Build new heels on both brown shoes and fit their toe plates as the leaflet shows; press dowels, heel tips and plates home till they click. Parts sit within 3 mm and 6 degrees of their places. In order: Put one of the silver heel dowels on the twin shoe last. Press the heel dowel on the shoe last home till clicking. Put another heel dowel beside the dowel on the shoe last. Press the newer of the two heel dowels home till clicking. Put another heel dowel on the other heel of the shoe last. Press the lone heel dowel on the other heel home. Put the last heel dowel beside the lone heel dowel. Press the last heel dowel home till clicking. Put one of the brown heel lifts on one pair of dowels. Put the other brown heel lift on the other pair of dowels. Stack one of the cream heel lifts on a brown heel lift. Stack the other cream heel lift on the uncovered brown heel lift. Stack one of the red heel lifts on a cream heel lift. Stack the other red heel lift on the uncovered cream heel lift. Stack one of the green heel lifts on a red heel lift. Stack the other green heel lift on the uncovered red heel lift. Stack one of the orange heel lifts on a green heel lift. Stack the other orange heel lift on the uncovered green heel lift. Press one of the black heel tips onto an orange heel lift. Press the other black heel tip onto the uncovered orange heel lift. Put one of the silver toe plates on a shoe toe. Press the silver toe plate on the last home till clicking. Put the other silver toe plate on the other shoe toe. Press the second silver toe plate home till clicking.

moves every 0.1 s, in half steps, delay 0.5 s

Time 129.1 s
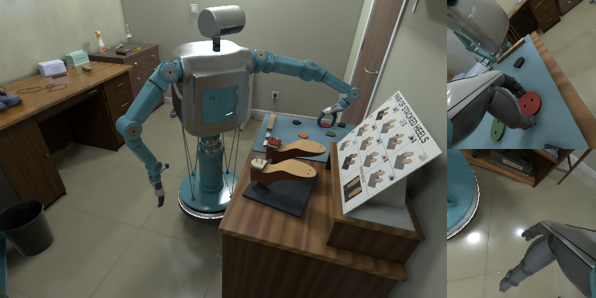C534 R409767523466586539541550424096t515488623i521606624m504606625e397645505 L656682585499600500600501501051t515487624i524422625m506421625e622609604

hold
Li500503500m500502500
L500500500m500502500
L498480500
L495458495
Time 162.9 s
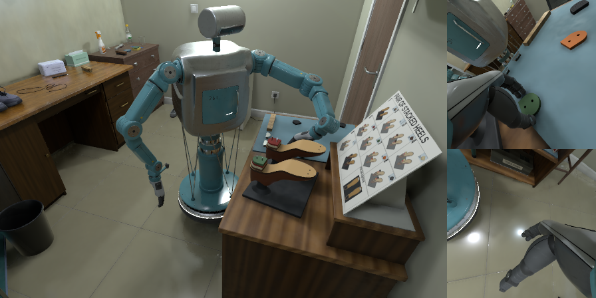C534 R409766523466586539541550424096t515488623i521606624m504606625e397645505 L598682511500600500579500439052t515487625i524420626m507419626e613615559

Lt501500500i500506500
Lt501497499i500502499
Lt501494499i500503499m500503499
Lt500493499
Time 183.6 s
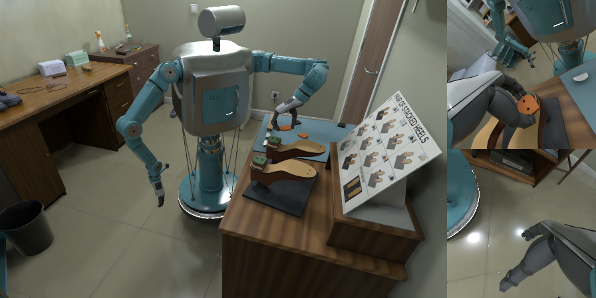C534 R409766523466586539541550424096t515488623i521606624m504606625e397645505 L567635488509600499599491495044t514486624i524426625m506427625e610591549

L493502495500506500500
hold
hold
hold
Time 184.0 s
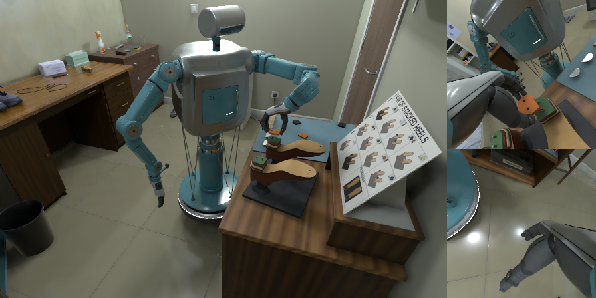C534 R409767523466586539541550424096t515488623i521606624m504606625e397645505 L555635481500600500586500450044t514486624i524426625m506427625e594593532

hold
hold
L514506513500498500500
L526514523
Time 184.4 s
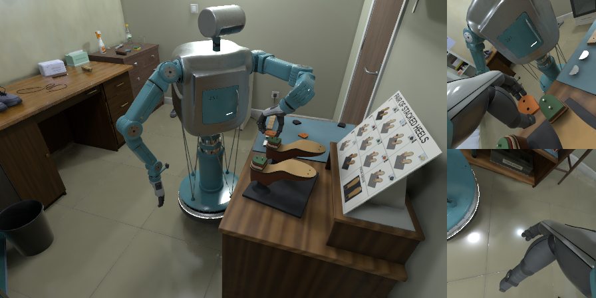C534 R409767523466586539541550424096t515488623i521606624m504606625e397645505 L552635480499600500582501443044t514486624i524426625m506427625e589593529

L533516528500496500500
L528514523e534504527
L516516515e519502516
L505518505
L502520500
L500518500
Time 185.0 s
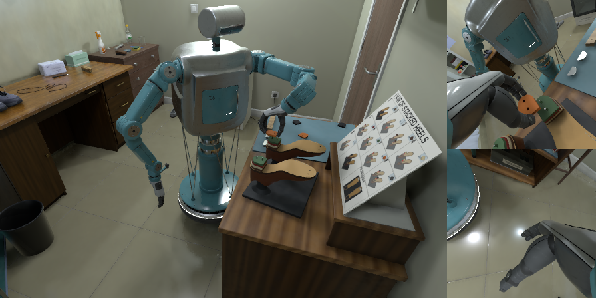C534 R409767523466586539541550424096t515488623i521606624m504606625e397645505 L554637482499600500582501443044t514486624i524426625m506427625e592594531

L500510500
L500504500
hold
hold
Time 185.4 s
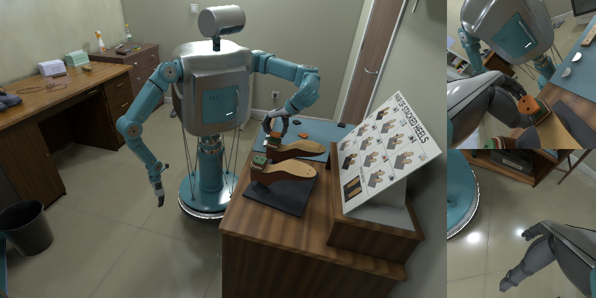C534 R409766523466586539541550424096t515488623i521606624m504606625e397645505 L558640485499600500583501445044t514486624i524426625m506427625e597596535

hold
hold
L500504500
L500510500
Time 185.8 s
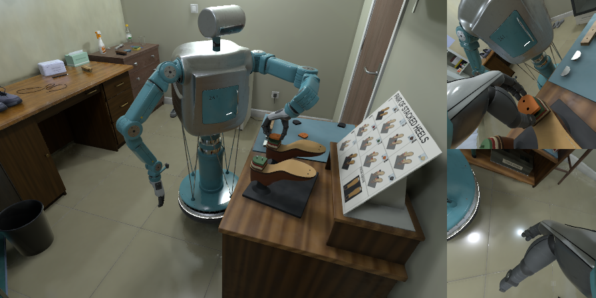C534 R409766523466586539541550424096t515488623i521606624m504606625e397645505 L558642485499600500583501445044t514486624i524426625m506427625e597597535

L500510500
L500506500t501495500m500502500
L500504500t500498500i500501500m500501500
Lt500501500i500499500m500499500
Lt500501500i500498500m500499500
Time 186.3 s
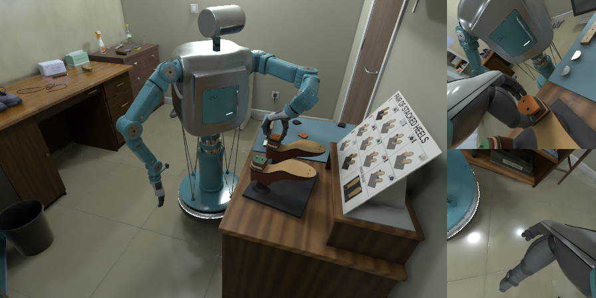C534 R409767523466586539541550424096t515488623i521606624m504606625e397645505 L558643485499600500583501444044t514486624i524426625m506427625e597597535

Lt500502500i500498500m500498500
Lt500503500i500497500m500497500
Lt500503500i500497500m500497500
Lt500501500i500496500m500495500
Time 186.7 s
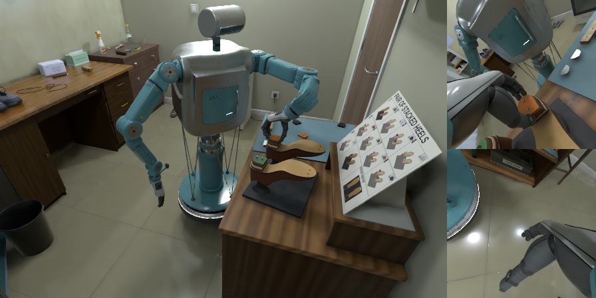C534 R409767523466586539541550424096t515488623i521606624m504606625e397645505 L558644485499600500583501444045t514486625i524426625m506427626e597598535

Lt501498500
hold
hold
L500478500
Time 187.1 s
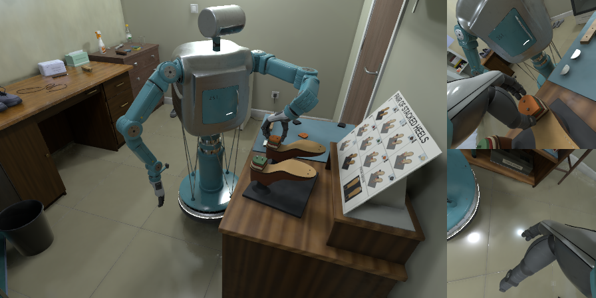C534 R409766523466586539541550424096t515488623i521606624m504606625e397645505 L558644485499600500583501444050t514489625i524423625m506424626e597598535

L503458505t500499500
L523452529500502500500
L546462559500504500500e552482548
L568482586500508500500t500499500e570490574
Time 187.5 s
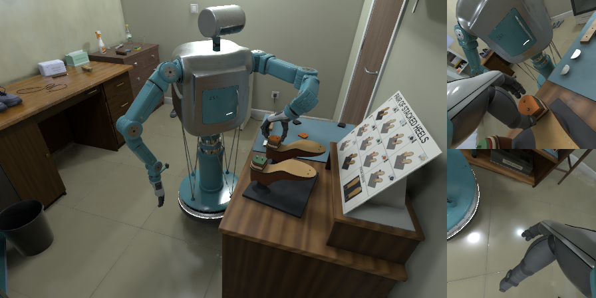C534 R409766523466586539541550424096t515488623i521606624m504606625e397645505 L558644485499600500583501444053t515488625i524420625m506420626e597598535

L576502597500510500500t500498500i500501500m500501500e571502588
L577524600502512500500t500499500e564514595
L577542600502512500500e554520595
L576554597502514500500e544522593
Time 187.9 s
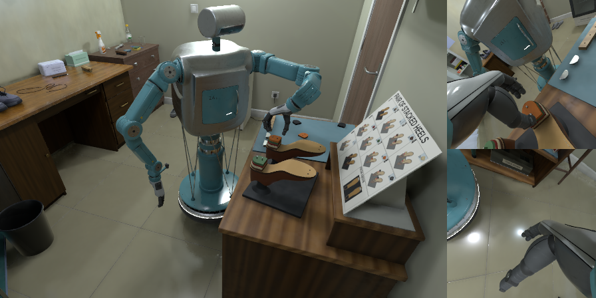C534 R409767523466586539541550424096t515488623i521606624m504606625e397645505 L561637489500600500583501444052t515487625i524420625m506420626e599595537

L574560595502514500500e534522590
L572562593502514500500e527520588
L572562593502514498500e520516589
L572562593500512498500e514510588
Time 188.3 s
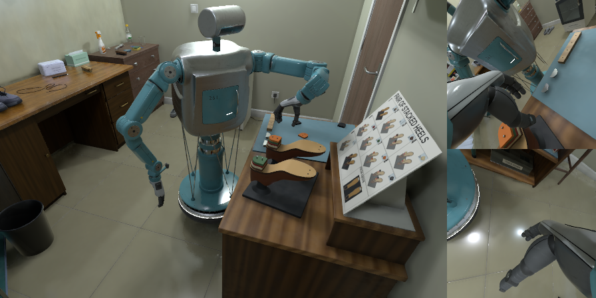C534 R409766523466586539541550424096t515488623i521606624m504606625e397645505 L577638509500600499578500438050t515486625i524421625m506420626e613595554

L572562593500512498500
L572560593500512500500
L569558590502510500500
L554546571502506498500
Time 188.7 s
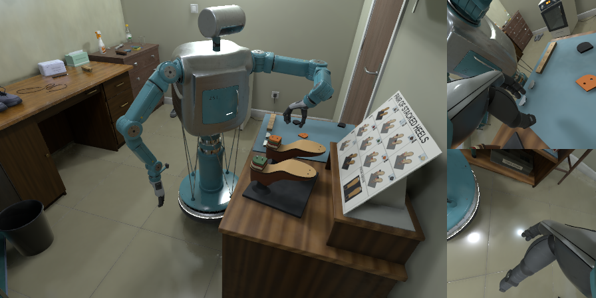C534 R409766523466586539541550424096t515488623i521606624m504606625e397645505 L592651528499600500572501431050t515486625i524421625m506421626e621600574

L538530548500504498500
L518514522
hold
L500502500
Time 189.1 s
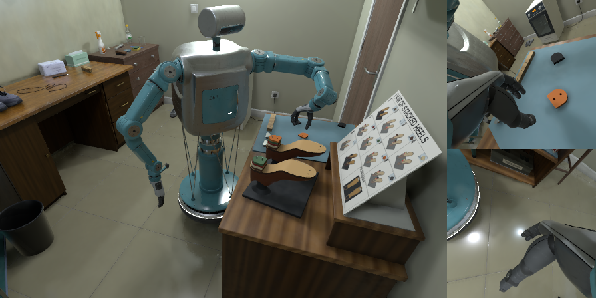C534 R409767523466586539541550424096t515488623i521606624m504606625e397645505 L607664548499600500566501425050t515486625i524421625m506421626e624602592

L500500500
hold
hold
hold
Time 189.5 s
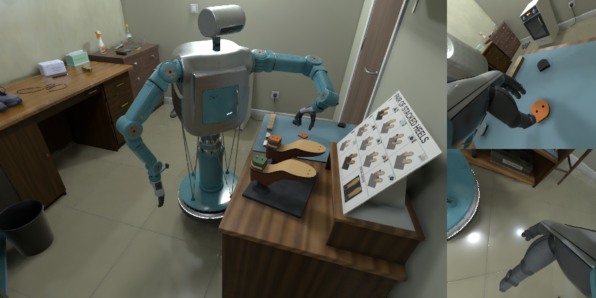C534 R409766523466586539541550424096t515488623i521606624m504606625e397645505 L614669556500600500564500423050t515486625i524421625m506421626e623602601

L500520500
L500540502
L500550502
L500548500
L500538500
L500528500
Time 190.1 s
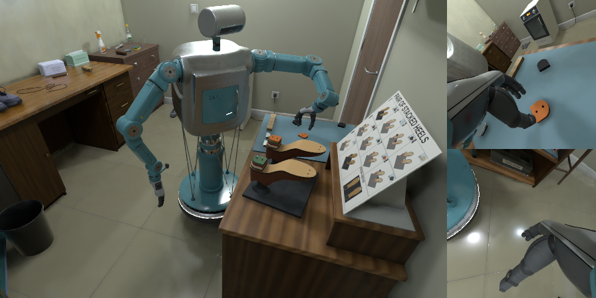C534 R409766523466586539541550424096t515488623i521606624m504606625e397645505 L614669556500600500564500423050t515486625i524421625m506421626e623602601

L500518500
L500512500
L500506500
hold
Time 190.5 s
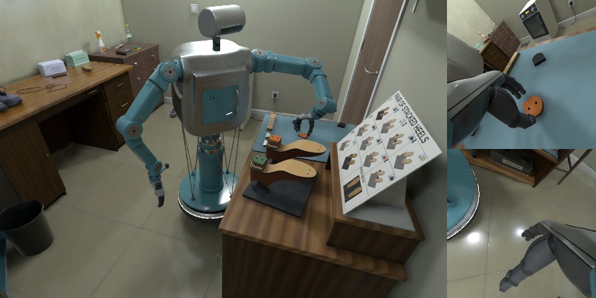C534 R409767523466586539541550424096t515488623i521606624m504606625e397645505 L614679556500600501564501423050t515486625i524421625m506421626e623605599

Lt500499500
hold
hold
Lt500495500i500505500m500505500
hold
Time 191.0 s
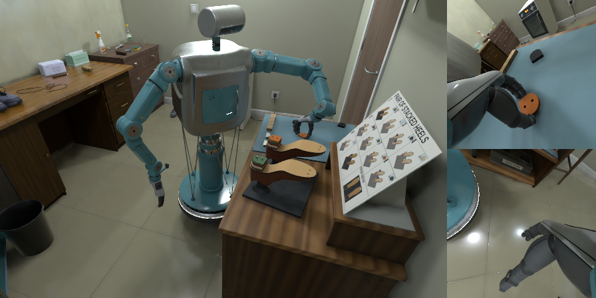C534 R409767523466586539541550424096t515488623i521606624m504606625e397645505 L614682556500600500564500423050t515486625i524421625m506421625e623606598

Li500505500
Lt500495500i500505500m500505500
Lt500495500i500505500m500505500
Lt500495500i500506500m500505500
Lt500499500i500506500m500499500
Lt500496499i500502499m500501499
Lt500492499i499503499m500503499
Lt500491499
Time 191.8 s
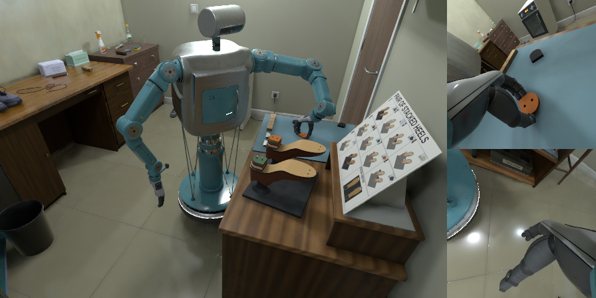C534 R409767523466586539541550424096t515488623i521606624m504606625e397645505 L614682556500600500564500423044t515484625i524425626m506426625e623606598

Lt500492499
hold
L500492500
L500470500
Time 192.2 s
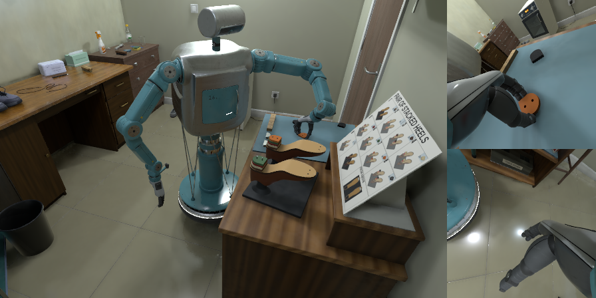C534 R409767523466586539541550424096t515488623i521606624m504606625e397645505 L614682556500600501564500423042t515484625i524427626m506427625e623606598

L491450484500496502500
L473444458500488502500e504484480
L459442434500478500500
L450436418502468500500
L443430410502462500500
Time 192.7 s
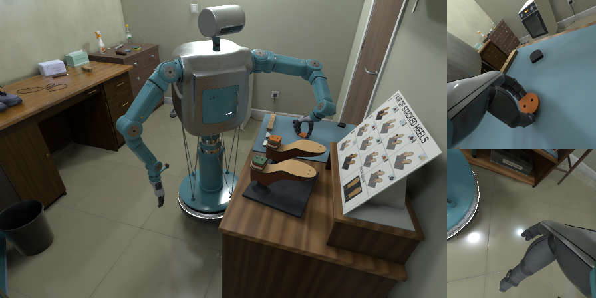C534 R409767523466586539541550424096t515488623i521606624m504606625e397645505 L614681556500600501564500423041t515483624i524427625m506428625e623606598

L442430408500456500500
L442430408498452502500
L442430408498448502500e496482453
L442428408500446502500e495478452
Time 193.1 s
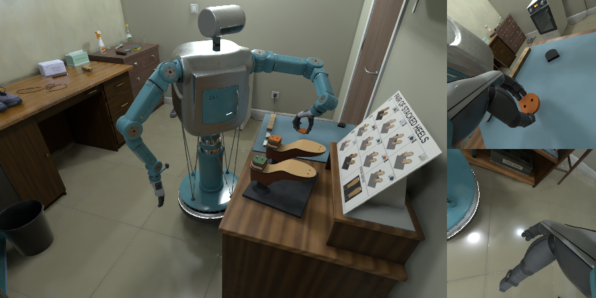C534 R409767523466586539541550424096t515488623i521606624m504606625e397645505 L608669547500600500572500431041t515483624i524427625m506428625e623603595

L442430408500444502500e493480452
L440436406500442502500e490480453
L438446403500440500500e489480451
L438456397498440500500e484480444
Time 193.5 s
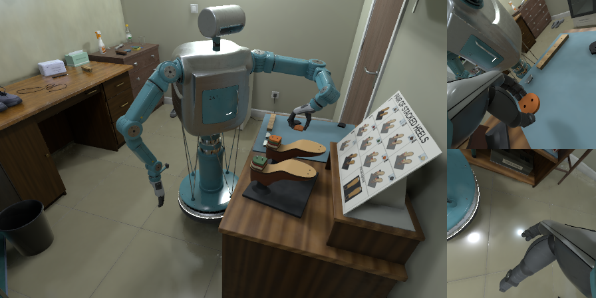C534 R409766523466586539541550424096t515488623i521606624m504606625e397645505 L596655528500600500590500457041t515483624i524427625m506428625e623602584

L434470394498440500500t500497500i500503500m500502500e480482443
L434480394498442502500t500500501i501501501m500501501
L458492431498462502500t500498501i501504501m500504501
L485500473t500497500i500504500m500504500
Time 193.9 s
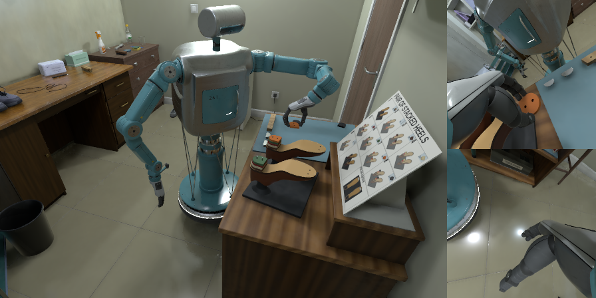C534 R409766523466586539541550424096t515488623i521606624m504606625e397645505 L583641508499600501600501496036t515480624i523429625m506429625e621598573

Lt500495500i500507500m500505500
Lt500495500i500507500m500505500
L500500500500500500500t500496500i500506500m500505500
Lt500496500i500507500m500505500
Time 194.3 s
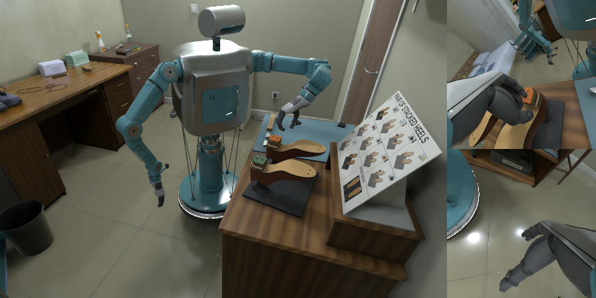C534 R409766523466586539541550424096t515488623i521606624m504606625e397645505 L570635487499600501593501536030t515476624i524431626m506431625e617594561

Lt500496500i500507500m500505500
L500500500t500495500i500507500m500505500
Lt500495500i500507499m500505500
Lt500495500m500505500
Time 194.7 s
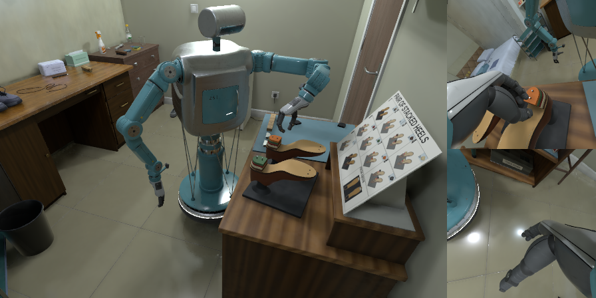C534 R409767523466586539541550424096t515488623i521606624m504606625e397645505 L569635486499600500592501538019t515471624i524438626m506437626e616593559

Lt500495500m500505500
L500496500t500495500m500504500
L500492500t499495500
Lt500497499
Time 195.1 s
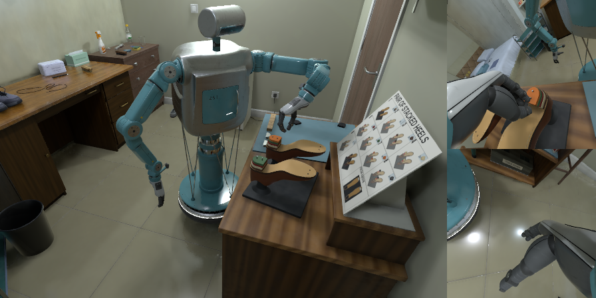C534 R409766523466586539541550424096t515488623i521606624m504606625e397645505 L569635486499600500592501539007t516467624i524446626m506443626e616593559

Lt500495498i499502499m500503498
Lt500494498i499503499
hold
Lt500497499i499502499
